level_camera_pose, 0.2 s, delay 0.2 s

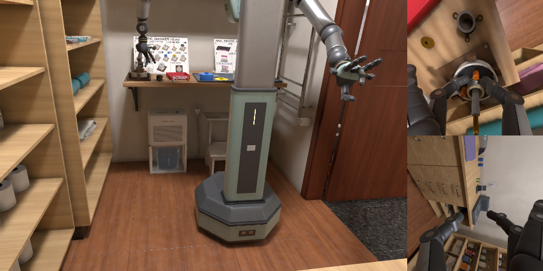R 502 175 892, -13 30 -95, 10 -95 -31, 44, tips 0 -31 145, 23 102 129, 0 30 147, -23 102 129. L -396 262 1933, 0 100 0, -39 0 -92, 20, tips 0 20 145, 23 -102 129, 0 -18 146, -23 -102 130. Base. Camera 1220, 1 37 93, 100 -4 0
R625544473487530405510405469044t500500500i500500500m500500500r500500500 L401566733500600500461500408020t500500500i500500500m500500500r500500500 B500500500

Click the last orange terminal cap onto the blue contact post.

Rt500499500m500500499r500499501 L416562734500600500411500455026t500503500m500497500
